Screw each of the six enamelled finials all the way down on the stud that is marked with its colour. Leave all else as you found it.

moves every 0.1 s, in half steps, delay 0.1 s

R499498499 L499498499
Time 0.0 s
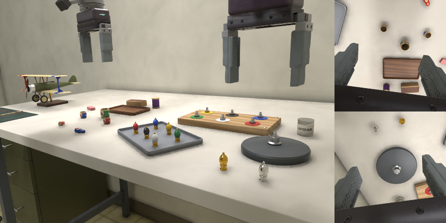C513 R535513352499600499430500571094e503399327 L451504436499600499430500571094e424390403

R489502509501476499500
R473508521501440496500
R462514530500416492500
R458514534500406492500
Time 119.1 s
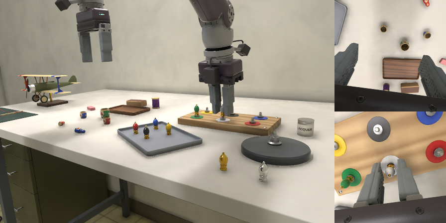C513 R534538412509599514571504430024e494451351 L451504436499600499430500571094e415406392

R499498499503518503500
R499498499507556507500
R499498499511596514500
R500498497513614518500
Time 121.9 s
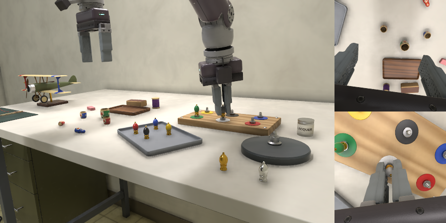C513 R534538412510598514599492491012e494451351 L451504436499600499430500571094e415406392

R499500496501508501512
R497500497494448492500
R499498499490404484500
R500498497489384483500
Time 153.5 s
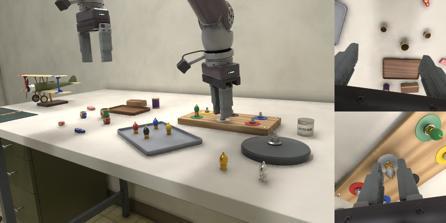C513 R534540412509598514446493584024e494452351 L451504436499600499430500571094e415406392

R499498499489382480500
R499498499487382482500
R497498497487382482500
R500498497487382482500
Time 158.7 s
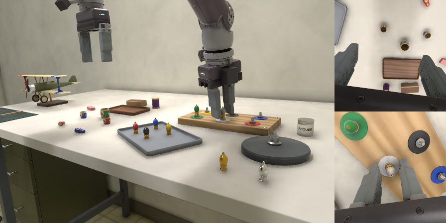C513 R534540411509598515589485543030e494452351 L451504436499600499430500571094e415406392

R500494497500500500506
R500474497
R494452497500498503500
R473440487507492510500
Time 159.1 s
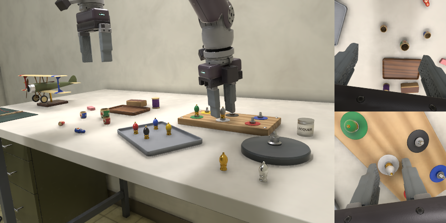C513 R534536411509598515589485543036e493448351 L451504436499600499430500571094e415406392

R448442476514486520500
R422460465517482525500
R404482458516480527500
R395496455519480527500
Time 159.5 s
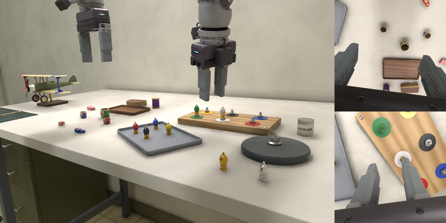C513 R523527408496597524586491550036e492434345 L451504436499600499430500571094e415406392

R398504458519482527500
R414518462517484525500
R436534471516486521500
R463542483511490514500
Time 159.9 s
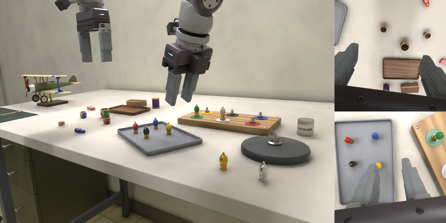C513 R503528399476591535580498560036e488426339 L451504436499600499430500571094e415406392

R486540492506494508500
R497524497
hold
hold
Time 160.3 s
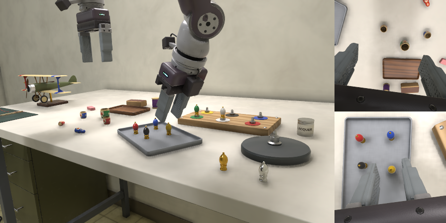C513 R498536397468587538577501564036e490432340 L451504436499600499430500571094e415406392

hold
R497516497501500501495
R496534499501500501492
R499538499
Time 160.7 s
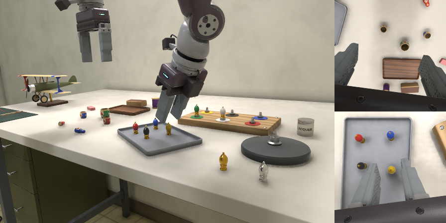C513 R498538397467586538577501564028e491435340 L451504436499600499430500571094e415406392

R499528499
R497514497501500499500
R499502499
hold
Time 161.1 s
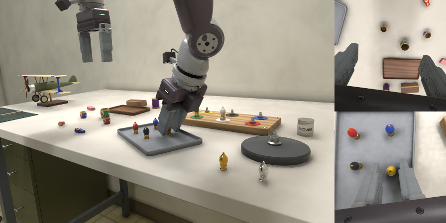C513 R498544397468586539577500564028e491438341 L451504436499600499430500571094e415406392

R501498499500500500472
hold
hold
hold
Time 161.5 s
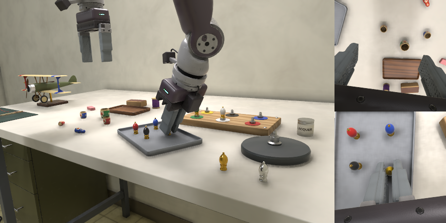C513 R498544397468586539577500564012e492438341 L451504436499600499430500571094e415406392

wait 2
R499476499
R500450500500502500500
R506430506500514500500
R517428517500526500500
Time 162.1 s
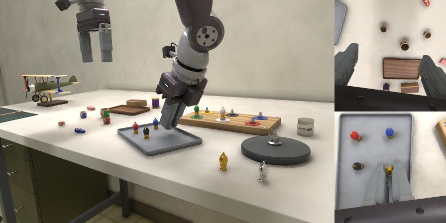C513 R498539398468586539577500563012e491434340 L451504436499600499430500571094e415406392

R536444535500534500500
R553466552500536500500
R561484561501538501500
R564494563501538501500
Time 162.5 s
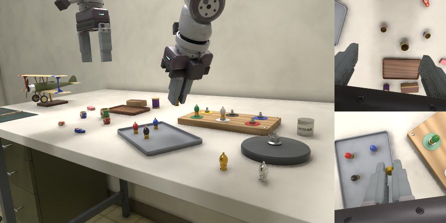C513 R505527405478587545590500544012e489428339 L451504436499600499430500571094e415406392

R562498562501538499500
R561498561501538499500
R558504558503534497500
R554512551503528497500
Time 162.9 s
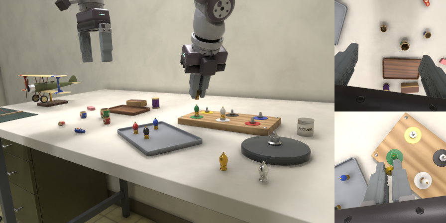C513 R519527418490587549598501518012e492435345 L451504436499600499430500571094e415406392

R535522532501518499500
R514530511
R501520501
R499506499
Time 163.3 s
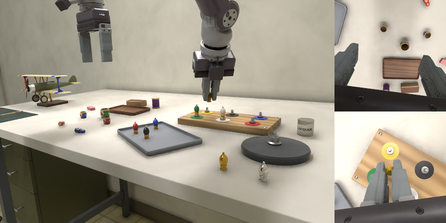C513 R527532426498587550600501504012e494445349 L451504436499600499430500571094e415406392

hold
hold
R500500511
R497500525
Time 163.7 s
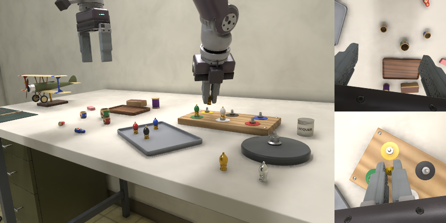C513 R527533426498587550600500504012e494446349 L451504436499600499430500571094e415406392

R496502533
R496504535
R497508525
R499512516
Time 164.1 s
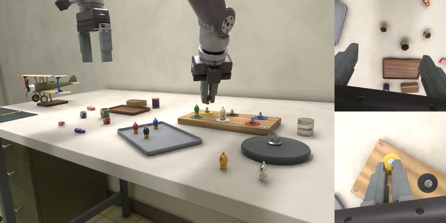C513 R527534434498587549600500504012e494455352 L451504436499600499430500571094e415406392

R499510507
R499506501
R500504497
R499504496
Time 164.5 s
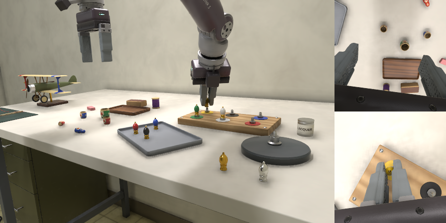C513 R527536436498587550600500504012e494459353 L451504436499600499430500571094e415406392

R499504496
R497506497500502500500
R497504497500514500500
R497504497500530500500
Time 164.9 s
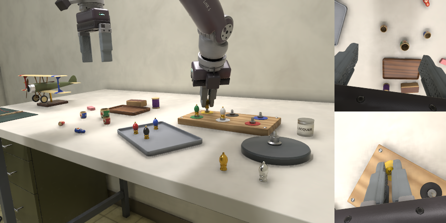C513 R527537435498586550600500503012e494459353 L451504436499600499430500571094e415406392

R497502497501536501500
R499502496500534503500
R497496497499522504500
R497492497
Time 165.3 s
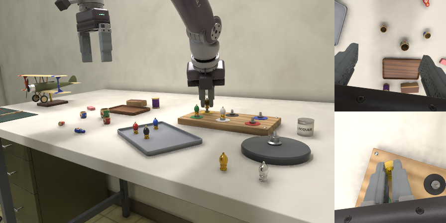C513 R527537435512586549597499478012e490453354 L451504436499600499430500571094e415406392

hold
hold
R497492497501500499500
hold
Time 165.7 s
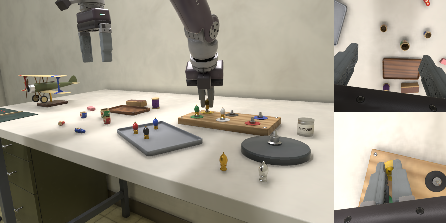C513 R527537435512587549597500476012e490453354 L451504436499600499430500571094e415406392

hold
R499494496500500500513
R500498497500494497500
R500498497494462477500
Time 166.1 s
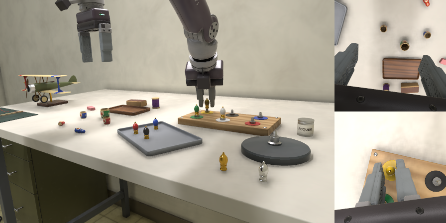C513 R527537435512586549597499478025e490453354 L451504436499600499430500571094e415406392

R500500497489428458500
R500500497484414451500
R500500497484412451500
R499498496486410449500
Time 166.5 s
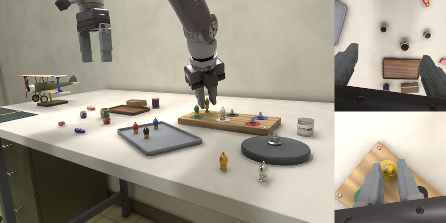C513 R527537435513587547591471529025e490454355 L451504436499600499430500571094e415406392

R499498496486410449500
R499496499484410451500
R499498499484408451500
R500498497484408451500
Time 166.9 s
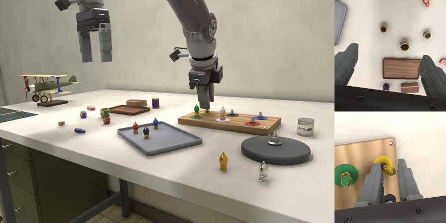C513 R527537435513588546529452583025e489455355 L451504436499600499430500571094e415406392

R500498497484410451500
R499498496483410452500
R499496496483408452500
R499498499483408452500
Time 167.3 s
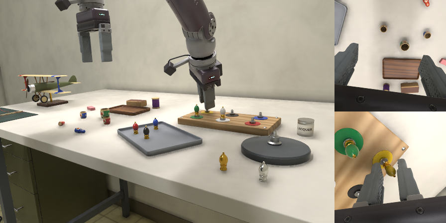C513 R527537435514589544454467582025e489456355 L451504436499600499430500571094e415406392

R499498499483410452500
R499498496483410452500
R499496496481408453500
R499498496481408453500
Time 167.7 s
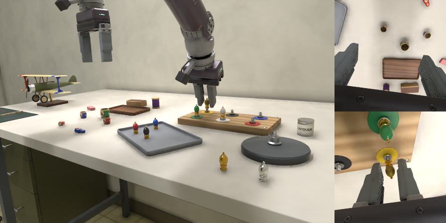C513 R527537435515590542406501533025e488457355 L451504436499600499430500571094e415406392

R500498497481408453500
R500498497480408455500
R500498497481408456500
R500498497481408456500
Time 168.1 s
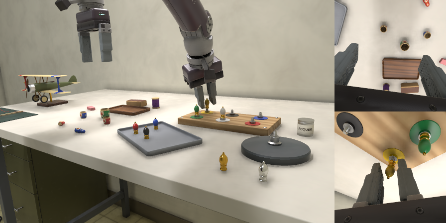C513 R527537435516590540412532464025e488458356 L451504436499600499430500571094e415406392

R500496497481408456500
R499496499481408456500
R499498496481406456500
R499498496480406458500
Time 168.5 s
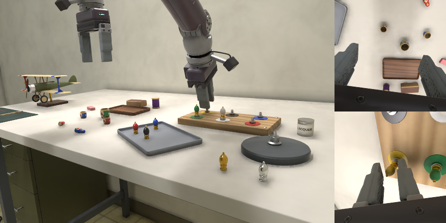C513 R527537435517590539461543419025e487458356 L451504436499600499430500571094e415406392

R500498497480408458500
R500498497480408458500
R499498499480406458500
R499496499479406459500
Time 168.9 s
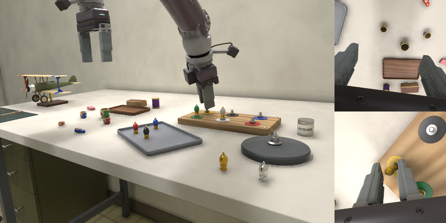C513 R527537435518591537544526414025e487459356 L451504436499600499430500571094e415406392

R499496496479412462500
R499498496487446476500
R497500497497480492500
hold
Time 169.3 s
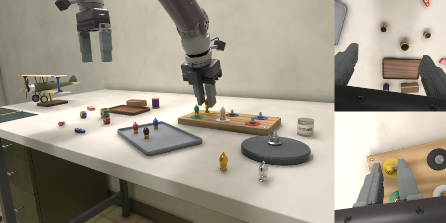C513 R527537435519591536579507439025e486460356 L451504436499600499430500571094e415406392

R500496497
R500496497501502501475
R500496497501506501500
R500498497503516506500
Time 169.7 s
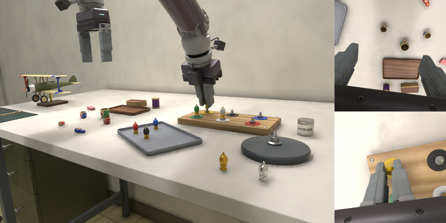C513 R527537435519591536579508439012e487459356 L451504436499600499430500571094e415406392

R500498497510550521500
R500498497519588538500
R500498497523606545500
R500498497524610544500
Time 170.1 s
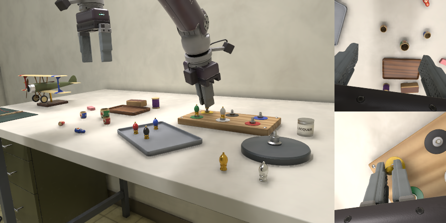C513 R528537435519592535540526412013e486460357 L451504436499600499430500571094e415406392

R500498497524610544500
R499500499526610545500
R499500499526610545500
R499500499524610544500
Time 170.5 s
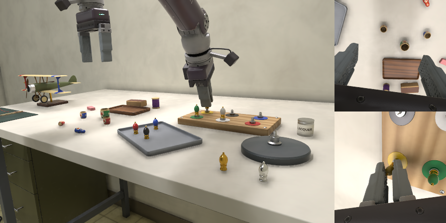C513 R528537435519592535445540427013e487460357 L451504436499600499430500571094e415406392

R499502499524608544500
R499502499524608544500
R499502499523610545500
R500502497523610545500
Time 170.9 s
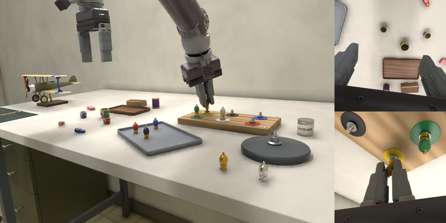C513 R527537435519592535402520500012e487460357 L451504436499600499430500571094e415406392

R499500499523608545500
R499500499524608544500
R500500500524610544500
R501498499523610545500
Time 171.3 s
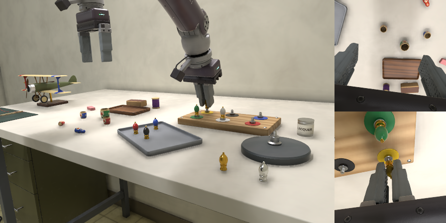C513 R527537435519592535433486573012e486460357 L451504436499600499430500571094e415406392

R501498499524610547500
R501498499526610545500
R501498499527610544500
R500500497526610545500
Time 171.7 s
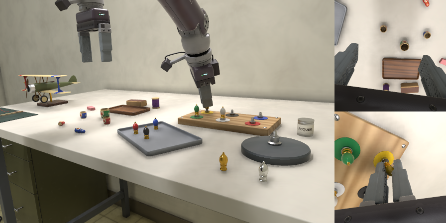C513 R527537435519592535504464593013e487461357 L451504436499600499430500571094e415406392

R500500497526610545500
R501500499524610544500
R501502499523608542500
R501502499523608542500
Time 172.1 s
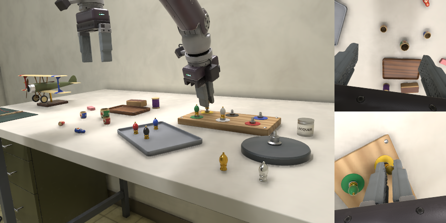C513 R527537435518592536579465550013e487460357 L451504436499600499430500571094e415406392

R500502497524610544500
R500502497521602541500
R500500497511560523500
R500500497501508501512
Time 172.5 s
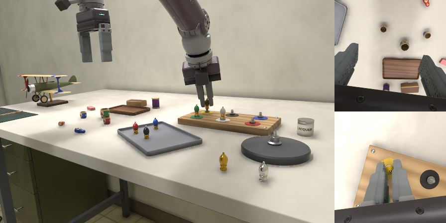C513 R527537435519591536596490474012e487459357 L451504436499600499430500571094e415406392

R499500499491452480500
R499500499481412465500
R499496499479394456500
R500496497479390456500
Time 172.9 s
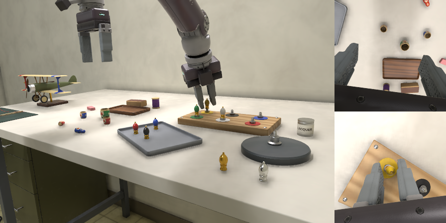C513 R527537435519591536591470528024e487460357 L451504436499600499430500571094e415406392

R500496497479390456500
R499498496477390455500
R499498496477390455500
R499498499477392455500
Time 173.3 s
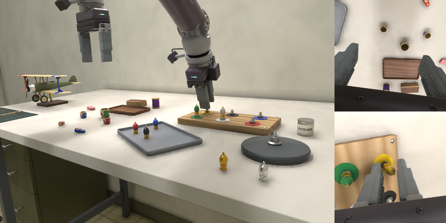C513 R528537435519591536527460587024e487459357 L451504436499600499430500571094e415406392

R500498497477392455500
R499498496476390456500
R499496496477390458500
R499496496479390456500
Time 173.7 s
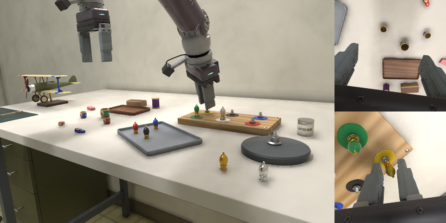C513 R527537435518592536443480580024e487460357 L451504436499600499430500571094e415406392

R500498497477392455500
R500498497477392455500
R497498497477390455500
R499496496477390455500
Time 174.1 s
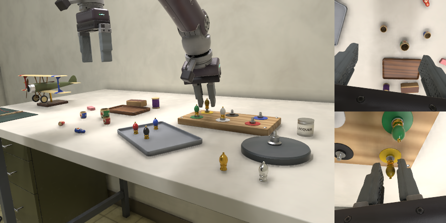C513 R528537435519591536402515512024e487460357 L451504436499600499430500571094e415406392

R500498497479392456500
R500498497479392456500
R500498497477390455500
R497496497477390455500
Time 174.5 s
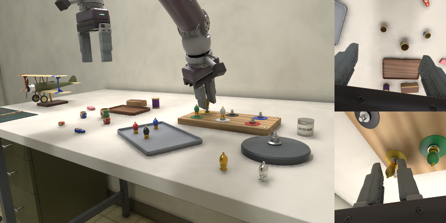C513 R528537435519591536435539435024e487460357 L451504436499600499430500571094e415406392

R497498497477392455500
R500498497479392456500
R500498497479390456500
R500496497477390455500
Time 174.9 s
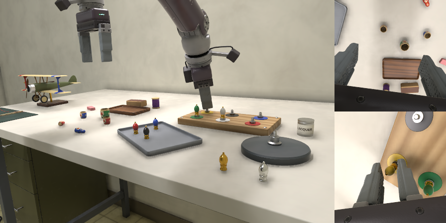C513 R528537435519592536505535407024e487460357 L451504436499600499430500571094e415406392

R500496497479390453500
R500498497480398458500
R499498496489436475500
hold
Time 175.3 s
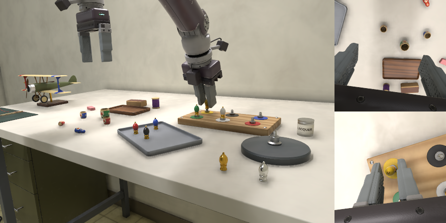C513 R528537435519591536576509436024e487459357 L451504436499600499430500571094e415406392

R500498497499498499500
hold
R497498497500500500500
hold
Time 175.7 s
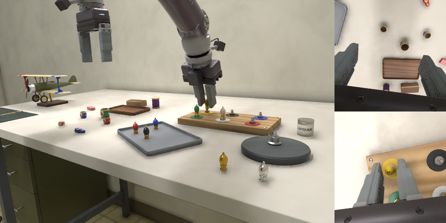C513 R528537435519591536579507439024e487460357 L451504436499600499430500571094e415406392

hold
hold
hold
R500498497501504501476
R500498497504516507500
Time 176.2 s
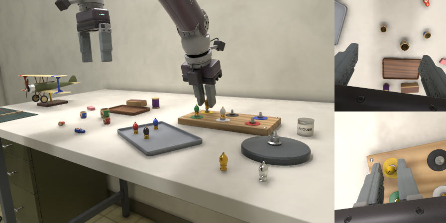C513 R528537435519591536578508438013e487459357 L451504436499600499430500571094e415406392

R500498497511552523500
R500498497520588537500
R500498497523606542500
R500498497523610545500
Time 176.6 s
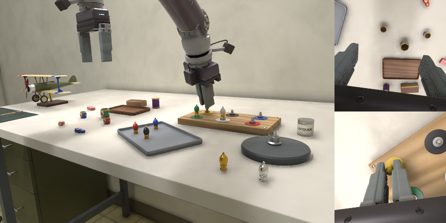C513 R528537435520591536530529409013e486459357 L451504436499600499430500571094e415406392

R500500497524610547500
R499500499526610545500
R499500499526610545500
R499502499524610544500
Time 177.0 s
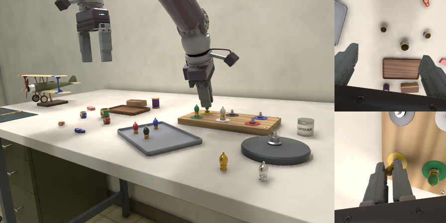C513 R528537435519592535454540421013e487460357 L451504436499600499430500571094e415406392

R499502499524610544500
R499502499524608544500
R499502499523608545500
R500502500523610545500
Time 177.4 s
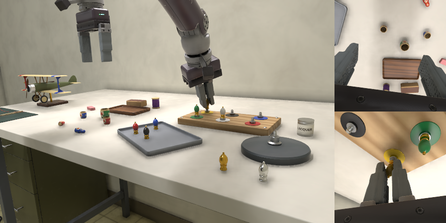C513 R527537435519591536404525489012e487459357 L451504436499600499430500571094e415406392

R500500500523610545500
R500500500526610545500
R500500500526610545500
R501498499524608544500
